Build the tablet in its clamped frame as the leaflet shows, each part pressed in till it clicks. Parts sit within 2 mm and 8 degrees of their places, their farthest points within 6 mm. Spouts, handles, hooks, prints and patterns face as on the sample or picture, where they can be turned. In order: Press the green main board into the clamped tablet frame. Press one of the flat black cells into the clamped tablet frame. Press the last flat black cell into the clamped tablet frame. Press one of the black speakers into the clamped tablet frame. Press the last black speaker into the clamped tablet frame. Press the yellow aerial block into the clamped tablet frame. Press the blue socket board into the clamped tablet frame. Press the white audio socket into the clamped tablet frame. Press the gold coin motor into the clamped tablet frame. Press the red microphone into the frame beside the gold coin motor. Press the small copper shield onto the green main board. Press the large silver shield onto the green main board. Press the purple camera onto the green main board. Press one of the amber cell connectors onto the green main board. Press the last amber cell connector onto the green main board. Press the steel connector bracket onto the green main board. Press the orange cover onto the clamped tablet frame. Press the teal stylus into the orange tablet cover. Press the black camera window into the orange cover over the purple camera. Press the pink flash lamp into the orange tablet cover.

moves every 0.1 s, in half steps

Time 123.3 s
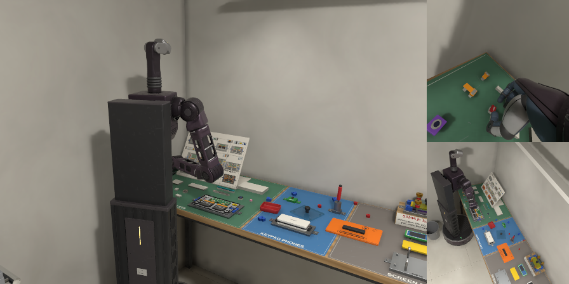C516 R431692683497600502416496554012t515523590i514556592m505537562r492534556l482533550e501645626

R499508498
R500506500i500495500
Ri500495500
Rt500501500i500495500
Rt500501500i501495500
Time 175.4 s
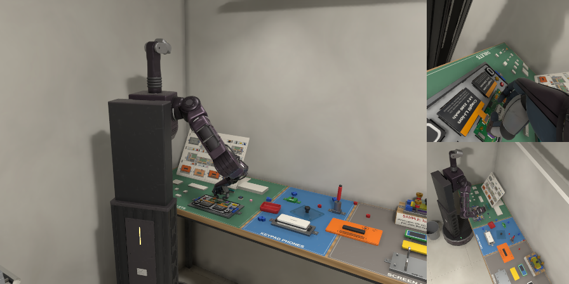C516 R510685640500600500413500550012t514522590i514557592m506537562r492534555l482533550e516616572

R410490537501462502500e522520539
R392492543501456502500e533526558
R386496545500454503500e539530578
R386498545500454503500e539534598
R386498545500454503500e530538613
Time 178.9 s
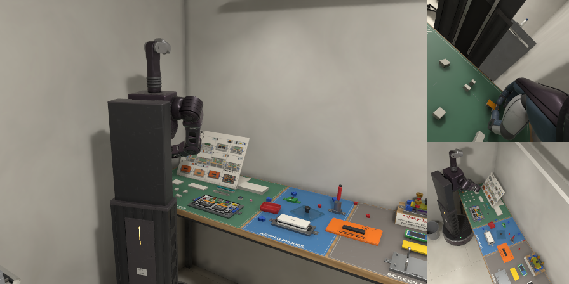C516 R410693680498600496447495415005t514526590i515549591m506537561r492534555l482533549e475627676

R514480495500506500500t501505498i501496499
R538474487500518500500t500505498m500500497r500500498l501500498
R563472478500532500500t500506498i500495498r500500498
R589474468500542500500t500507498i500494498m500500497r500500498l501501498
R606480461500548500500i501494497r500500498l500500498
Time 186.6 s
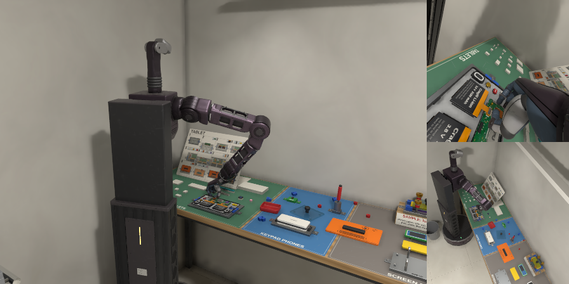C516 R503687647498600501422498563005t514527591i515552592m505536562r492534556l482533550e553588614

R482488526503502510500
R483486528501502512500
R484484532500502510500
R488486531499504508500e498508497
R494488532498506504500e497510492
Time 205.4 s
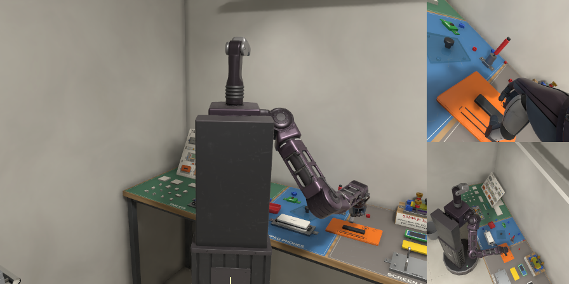C516 R650680576499600501549500587019t513517590i514561592m505536562r492533556l482532550e594626508

R526544521499508498500
R509532508499506498500
R500518503
hold
hold
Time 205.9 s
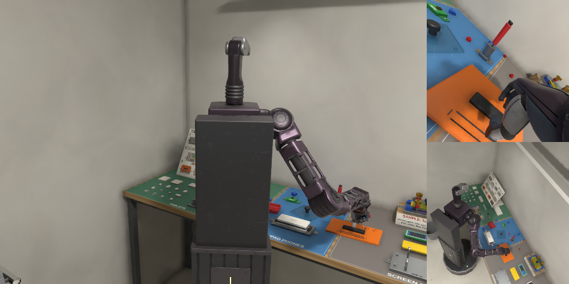C516 R654687578500600500554500584019t513517590i514561592m505536562r492533556l482532550e597628513

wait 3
R498498501
hold
hold
R497508502
R495516504
R495518504
R497516502
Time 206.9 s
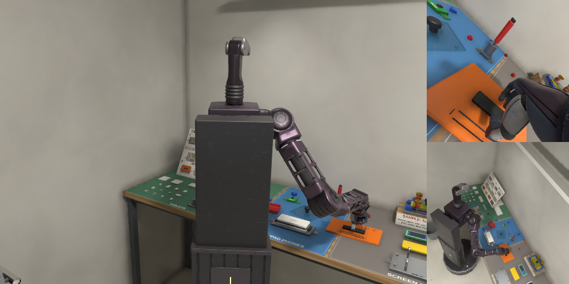C516 R654690579500600500554500584019t513517590i514561592m505536562r492533556l482532550e596629514

R498514501
R498512501t501505500i501495500
R498508501
R498504501i501495500
R498502501i500495500
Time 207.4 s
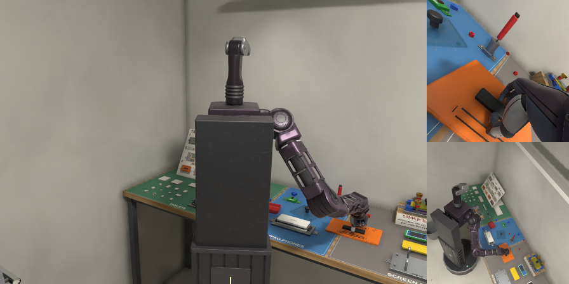C516 R654693578500600500554500584013t514521590i515556592m505536562r492533556l482532550e596630515

Rt500497500i500499500
Rt500500499i500498498m500500499r500501499l501501499
Rt500504499i501496498m500500497r500500497l501500498
R498498501i501495498l501500498
R498488501t500505499i501494499m500500497r500500498l501500498
R498474501m500500497r500500498l501500498
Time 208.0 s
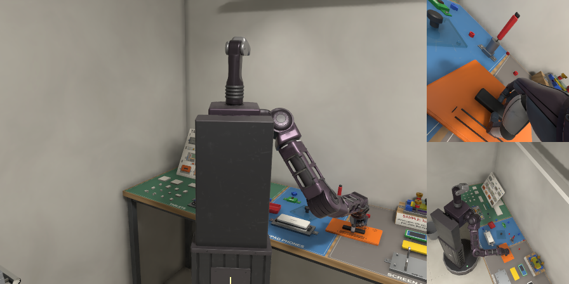C516 R654692578500600500554500584011t514522590i515554591m505536559r492533553l483533548e596630515

R496454498t501506498i501493497r500500498l500500498
R494434495i501493497m500500497r500500498l500500498
R485418484r500500498l500500498
R480412473
R472424463t500505498m500500498r500500498l500501498
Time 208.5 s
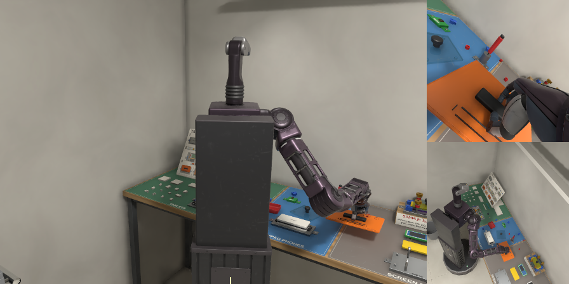C516 R651675575500600500554500584011t515522591i515554592m505536555r492533550l482533545e595624506

R471442462
R478462467
R484480479m500501499r500501499l500501499
R491492492
hold
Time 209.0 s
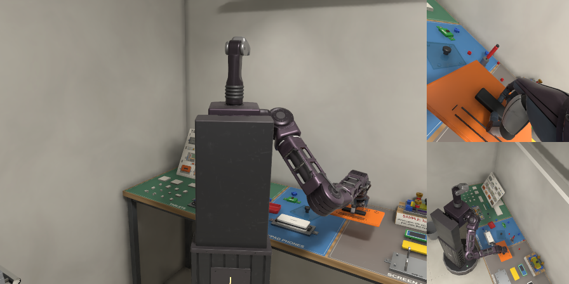C516 R646665567500600500554500584011t515522591i515554592m505537553r492534548l482534543e591618498

hold
R498500501r500501499l500501500
hold
hold
B500502503
Rt499505498r499501500 B501508511
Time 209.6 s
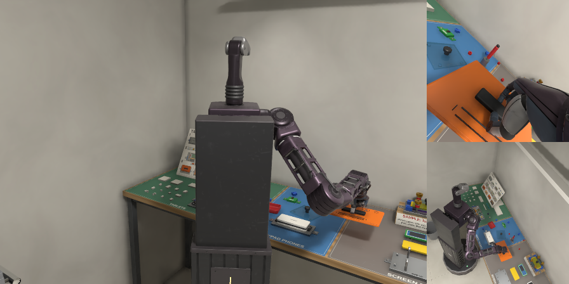C516 R646666568500600500553500585011t515522591i515554592m505537553r492535547l482535543e591618498

B501516523
B501524535
B500531546
B500538556
B500543564
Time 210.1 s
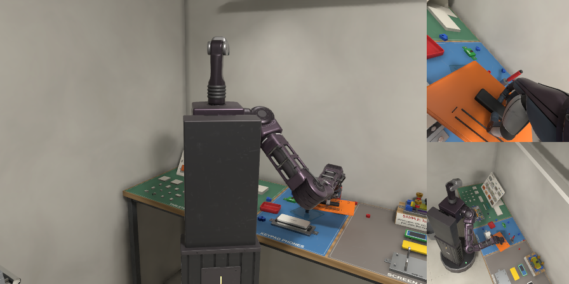C516 R626665586500600500541500591011t514522591i515555592m505537553r491536547l482536543e581618508

B500548570
B500550574
B500552576
B499552577
B499551576
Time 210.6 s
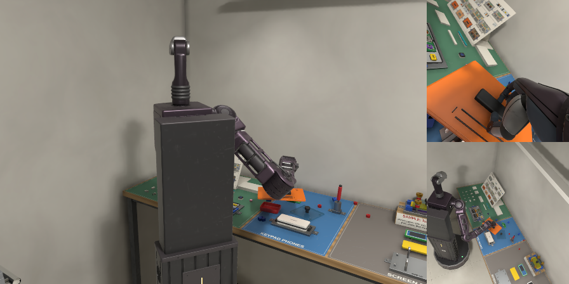C516 R576665614500600500511500599011t514522591i515555592m505537553r491536547l482536543e559618526

B500548572
B500544566
B500540559
B500534550
B501527539
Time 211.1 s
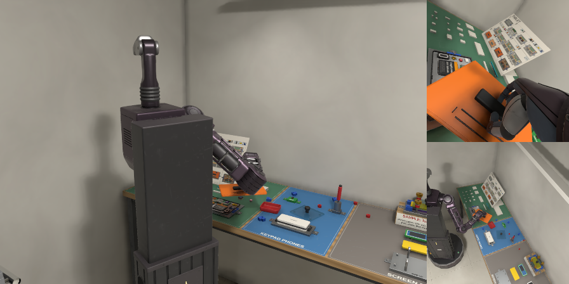C516 R535665624500600500488500599011t514522591i515555592m505537553r491536547l482536543e537618535

B501518527
B500510515
hold
hold
hold
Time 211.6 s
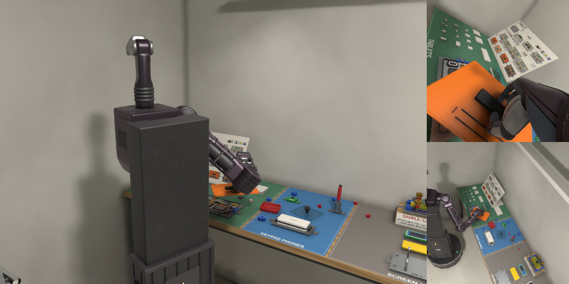C516 R528666625500600500485500599011t514522591i515555592m505537553r491536547l482536543e532618536

hold
hold
R488498504500502500500
R480498507500506500500
R465506514500516500500
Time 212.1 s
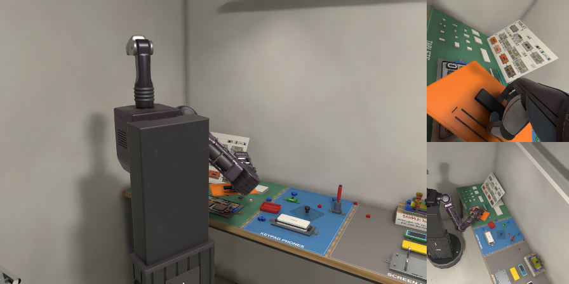C516 R526666626500600500488500599011t514522591i515555592m505537553r491536547l482536543e532619537

R450514520500528500500
R438524524500536500500
R432532526502544499500
R435544526500546497500e417564530
R441554524499548498500e433548530
